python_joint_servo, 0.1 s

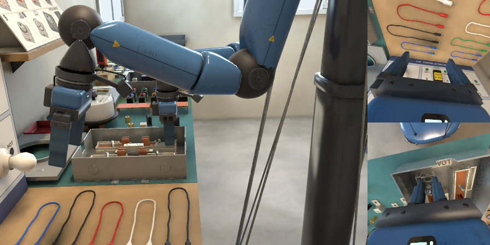R joints -28 -8 100 0 -92 29, 348 -72 58, 0 0 -100, 1 100 0, 23. L joints 11 10 106 0 -101 -11, 525 305 203, 24 5 -97, -1 100 5, 94. Torso joints 845. Base. Camera 303 926 475, 0 -94 -35, -100 1 -3
right.servo_j([-0.491, -0.142, 1.754, 0.001, -1.611, 0.504])
right.gripper.move(0.023)
left.servo_j([0.198, 0.166, 1.844, -0.001, -1.762, -0.198])
left.gripper.move(0.094)
torso.move(0.845)
base.move(0.000, 0.000, 0.000)

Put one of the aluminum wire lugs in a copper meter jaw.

right.servo_j([-0.492, -0.143, 1.752, 0.000, -1.606, 0.505])
right.gripper.move(0.033)
left.servo_j([0.198, 0.166, 1.845, -0.001, -1.763, -0.198])
